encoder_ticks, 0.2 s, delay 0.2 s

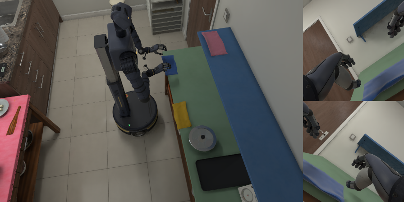R joints 12 17 -86 93 -86 -76 104, 395 39 868, 85 12 -52, 51 10 86, 53, tips 14 13 125, 21 81 126, 4 81 126, -13 81 121, -28 84 109. L joints 4 58 -76 104 -95 -71 136, 396 242 868, 85 -13 -51, -50 10 -86, 53, tips 15 -13 124, 21 -81 125, 4 -81 125, -13 -81 122, -28 -83 110. Torso joints 783. Base. Camera 143 -1172 2378, 3 51 -86, 99 -15 -6
2184,2242,1068,3103,1068,1180,3230,53,14,13,125,21,81,126,4,81,126,-13,81,121,-28,84,109,2097,2713,1185,3235,969,1242,3593,53,15,-13,124,21,-81,125,4,-81,125,-13,-81,122,-28,-83,110,783,0,0,2048

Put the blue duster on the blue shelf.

2168,2216,1041,2999,989,1134,3309,53,15,13,125,21,80,126,4,81,126,-13,81,122,-28,84,109,2075,2657,1171,3134,897,1171,3641,53,15,-13,124,21,-81,125,4,-81,125,-13,-82,122,-28,-83,109,783,0,0,2048
